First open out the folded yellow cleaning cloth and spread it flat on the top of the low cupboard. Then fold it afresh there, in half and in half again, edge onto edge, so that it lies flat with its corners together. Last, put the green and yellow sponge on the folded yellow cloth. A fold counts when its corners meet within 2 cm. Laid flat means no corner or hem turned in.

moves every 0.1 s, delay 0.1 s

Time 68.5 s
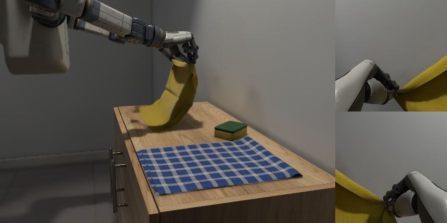C515 R521522504553579531573439531000t515538625i524549625m505547625r489543556l478542551e430477440 L508522558550586510416551483000t513462626i524453625m506450626r490458556l478458551e443502616

R520482505502499496500e513489507 L519483506501501495500
R528475508503499494500e521485513 L528477507501500493500
R534471510503500494500e525482517 L535472509501500492500
R537469512503500495500e525482519 L537471510502501491500
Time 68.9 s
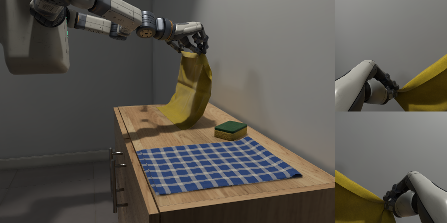C515 R532513506558574534568433529000t515538625i524549625m505547625r489543556l478542551e439470445 L518513561558581511421559484000t513462626i524453625m506450626r490458556l478458551e445497616

R537469511502500496500e525486521 L536470509502501490500
R537469510e523486522 L537470509501501490500
R529475508501500499500e518489519 L530476508501501493500
R514487504e509495510 L514488504501500496500
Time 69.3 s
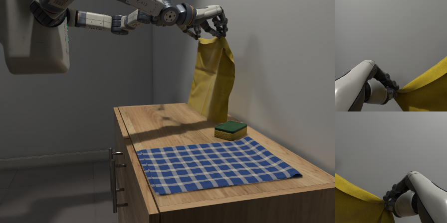C515 R548499511562570536565429528000t515538625i524549625m505547625r489543556l478542551e449465455 L535500565568572512429569487000t513462626i524453625m506451626r490458556l478458551e446492614

Re502500502
hold
hold
hold
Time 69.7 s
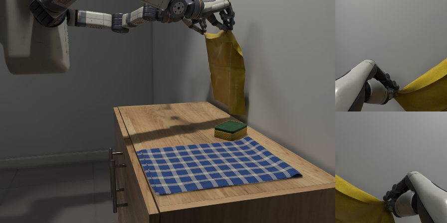C515 R550497511562570536565429528000t515538625i524549625m505547625r489543556l478542551e449465455 L537498566570571513430571487000t513462626i524453625m506451626r490458556l478458551e446492614

R500500500 L500500500
hold
R500500500
hold
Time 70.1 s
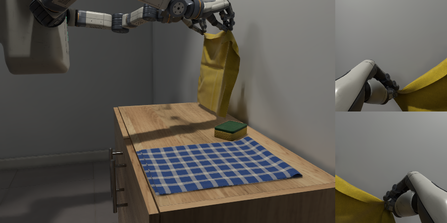C515 R550498511562570536565429528000t515538625i524549625m505547625r489543556l478542551e449464455 L537498566570571513430571487000t513462626i524453625m506451626r490458556l478458551e446492614

hold
hold
hold
hold
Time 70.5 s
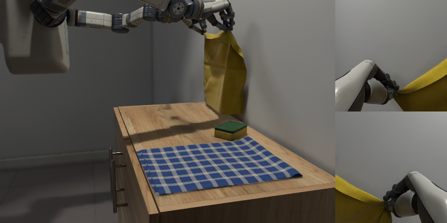C515 R550498511562570536565429528000t515538625i524549625m505547625r489543556l478542551e449464455 L537498566570571513430571487000t513462626i524453625m506451626r490458556l478458551e446492614

hold
hold
hold
hold
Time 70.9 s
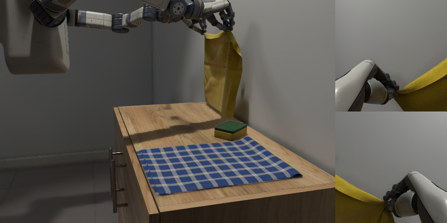C515 R550498511562570536565429528000t515538625i524549625m505547625r489543556l478542551e449465455 L537498566570571513430571487000t513462626i524453625m506451626r490458556l478458551e446492614

hold
hold
hold
hold
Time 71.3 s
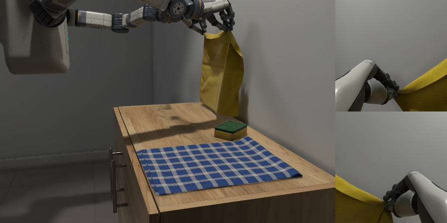C515 R550498511562570536565429528000t515538625i524549625m505547625r489543556l478542551e449465455 L537498566570571513430571487000t513462626i524453625m506451626r490458556l478458551e446492614

hold
hold
hold
hold
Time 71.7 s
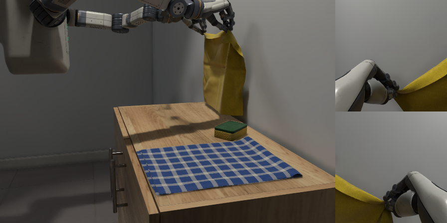C515 R550498511562570536565429528000t515538625i524549625m505547625r489543556l478542551e449465455 L537498566570571513430571487000t513462626i524453625m506451626r490458556l478458551e446492614

hold
hold
hold
hold
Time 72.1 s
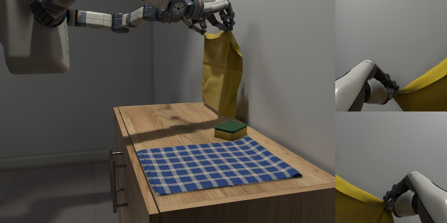C515 R550498511562570536565429528000t515538625i524549625m505547625r489543556l478542551e449465455 L537498566570571513430571487000t513462626i524453625m506451626r490458556l478458551e446492614

hold
hold
hold
hold
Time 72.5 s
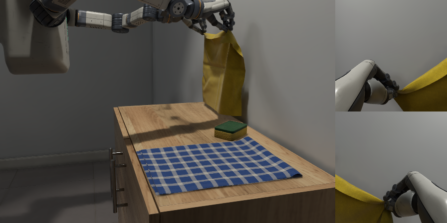C515 R550498511562570536565429528000t515538625i524549625m505547625r489543556l478542551e449465455 L537498566570571513430571487000t513462626i524453625m506451626r490458556l478458551e446492614

hold
hold
hold
hold
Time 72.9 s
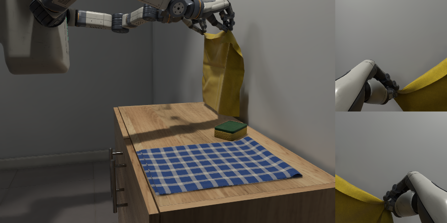C515 R550498511562570536565429528000t515538625i524549625m505547625r489543556l478542551e449465455 L537498566570571513430571487000t513462626i524453625m506451626r490458556l478458551e446492614

hold
hold
R492507497 L492507498
R484514495 L484514496
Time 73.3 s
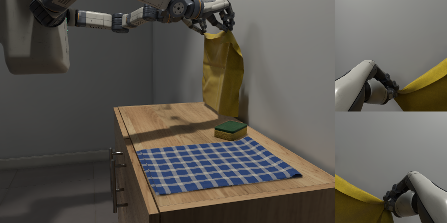C515 R550498511562570536564429528000t515538625i524549625m505547625r489543556l478542551e448465454 L536498566570571513431571487000t513462626i524453625m506451626r490458556l478458551e446493614

R483519495500500501500 L482519496500500501500
R483523496499500502500 L483523495499500503500
R478527494497500506500 L478526494499500506500e496511504
R471529492496500509500 L470528492498500509500e496510504
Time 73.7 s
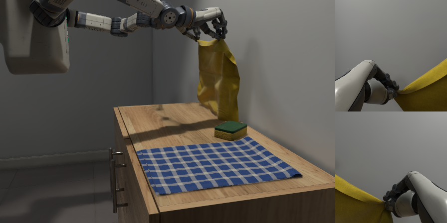C515 R542507509560572535566431528000t515538625i524549625m505547625r489543556l478542551e444465450 L528507564568573512428569487000t513462626i524453625m506451626r490458556l478458551e445498616

R467529491495500511500 L466529491498500512500e496511503
R467530491495500511500t502517494 L467530491498500512500e497511501
R468530491495500511500 L468529492498500512500
R468531490495500512500 L467530492498500512500
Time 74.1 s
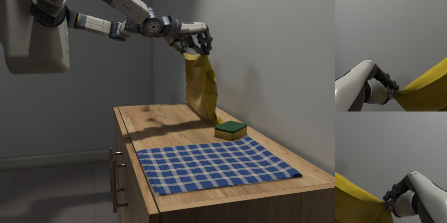C515 R527521506548582530576444532000t515538625i524549625m505547625r489543556l478542551e438462448 L513521560555583509418556485000t513462626i524453625m506450626r490458556l478458551e443503617

R468530491495500511500e495483504 L467529491498500512500
R467530491495500511500e498482507 L467530491498500512500
R468530491495500511500e499486506 L468529491498500512500
R469530491495500511500e500492505 L468529491498500512500
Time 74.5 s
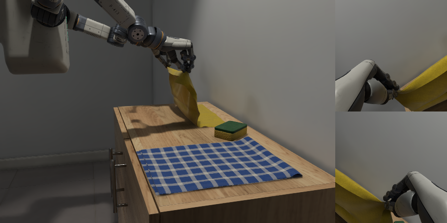C515 R514533502535590525583458536000t515538625i524549625m505547625r489543556l478542551e436456449 L500533557541591507411542484000t513462626i524453625m506450626r490458556l478458551e441508616

R468531491495500511500e501493504 L467530491498500512500
R468530492495500511500e504495505 L468529491498501512500
R470529493495500511500e505498504 L470528492498501511500
R472527493495500510500e506500504 L472527493499500510500
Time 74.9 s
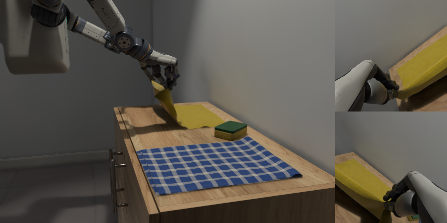C515 R497548498518597517589477538000t515538625i524549625m505547625r489543556l478542551e438454451 L483547552523597503404523483000t513462626i524453625m506450626r490458556l478458551e438517614

R473525493496500509500e507501504 L473525492498500510500
R475524494497500509500 L475523493498500510500
R475524494496500509500 L475523494499500509500
R475524494496500509500 L475523493499500509500
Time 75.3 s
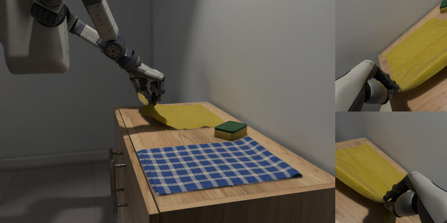C515 R485559495504599512592491539000t515538625i524549625m505547625r489543556l478542551e441455453 L471559549508600501402508482000t513462626i524453625m506450626r490458556l478458551e434523612

R475524494496500508500 L475523493498500509500e492511497
R478522495497500507500 L478522494498500509500
R487516497498500505500 L487516497
R498510499 L497510499500500502500
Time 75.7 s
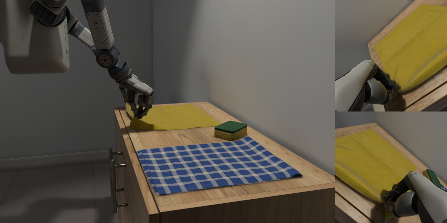C515 R474569492493600507592504539000t515538625i524549625m505547625r489543556l478542551e446458454 L461569546495600499402495482000t513462626i524453625m506450626r490458556l478458551e431527611

R503507501 L503507501
R504506501 L504506501
R502504501 L502504501
hold
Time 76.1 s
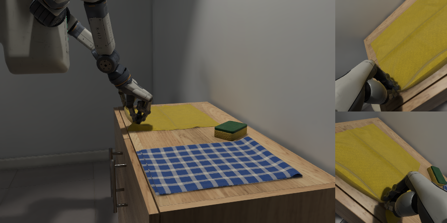C515 R475572492492599506592505539000t515539625i524549625m505547625r489543556l478542551e447461455 L461572547495600499402494482000t513462626i524453625m506450626r490458556l478458551e430528611

hold
hold
L501500500
hold
hold
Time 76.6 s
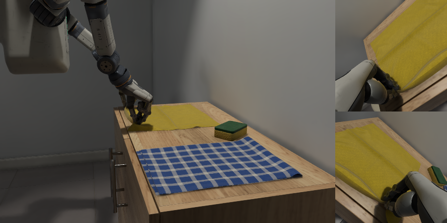C515 R475572492492599506592505539000t515539625i524549625m505547625r489543556l478542551e447461455 L461572547495600499402494482000t513462626i524453625m506450626r490458556l478458551e430528611

R501499500
hold
R500500500
hold
Lm500509495r500499500
Rt501508496i499499499m501501498r500499502l500499501 L499500500t503489496i499499500m500501497r500500502l500501501
